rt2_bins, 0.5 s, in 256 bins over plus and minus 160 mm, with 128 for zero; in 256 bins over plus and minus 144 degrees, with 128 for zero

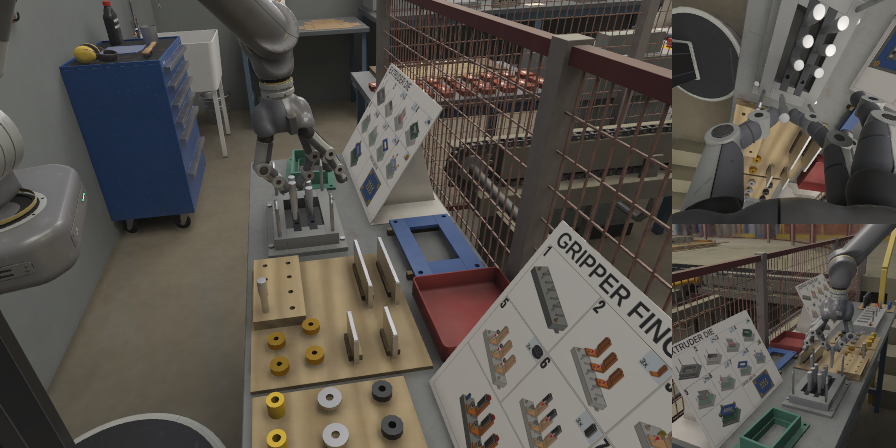R 540 67 1019, 5 0 -100, 100 7 5, 10, tips 0 -18 176, 30 94 176, 0 15 178, -30 95 176. Base. Camera 340 -745 1427, 29 80 -53, 93 -36 -4

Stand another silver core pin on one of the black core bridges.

0 135 148 110 128 128 127 255 128 128 128 128 128 128 128 128 128 128 128 128 128 128 128
